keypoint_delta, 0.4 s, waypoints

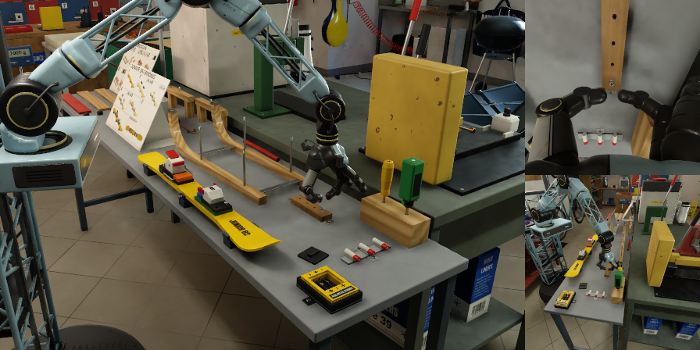R 177 661 1339, 0 100 0, 84 0 54, 17, tips 0 -21 158, 30 123 159, 0 19 161, -30 124 157. Base. Camera 722, 0 40 92, 100 0 0

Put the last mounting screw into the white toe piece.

R498528501500500497507500501t500500500i500503498m500500500r500500500 B500500500
